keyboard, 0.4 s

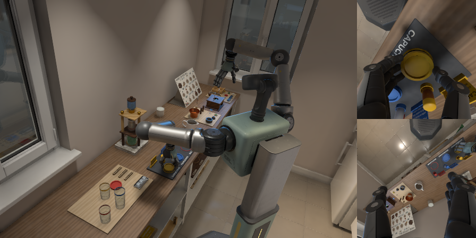R 368 637 1564, 0 100 0, -87 0 -50, 126, tips 0 -75 145, 23 74 147, 0 74 147, -23 74 147. L 39 1156 1299, 3 100 0, -99 3 -16, 67, tips 0 44 145, 23 -35 147, 0 -41 147, -23 -33 146. Base. Camera 1198, 5 52 85, 100 -9 0

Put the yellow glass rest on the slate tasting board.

L> f9 w1 x15
